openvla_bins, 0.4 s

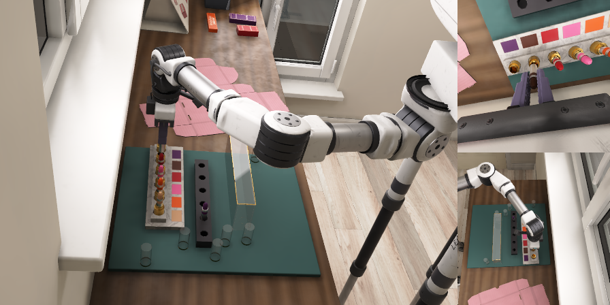R -170 -40 1286, -15 77 62, 8 64 -77, 13. Base. Camera 1723, 13 -76 -63

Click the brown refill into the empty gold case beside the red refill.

127 135 133 128 128 128 0 128 128 128
